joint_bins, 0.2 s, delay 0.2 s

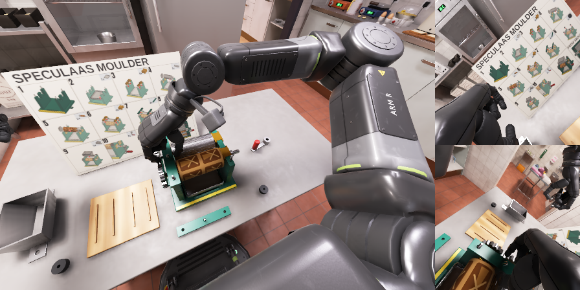R joints 119 39 -97 120 115 -51 -14, 364 -14 947, -1 -1 -100, 0 100 -1, 18, tips 15 24 124, 16 70 126, 7 43 72, -10 41 62, -22 40 56. L joints 149 70 -117 125 90 -71 45, 439 263 1013, 0 0 -100, -98 19 0, 17, tips 17 -24 106, 17 -69 107, 6 -44 74, -10 -40 66, -21 -40 59. Torso joints 190. Base. Camera 141 -32 1265, 53 -29 -80, -40 -91 6

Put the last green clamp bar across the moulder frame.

130 127 132 125 132 123 128 48 128 128 128 128 128 128 128 128 128 128 128 129 129 128 129 128 128 128 128 128 128 128 47 128 128 128 128 128 128 128 128 128 128 128 128 128 128 128 128 128 128 128
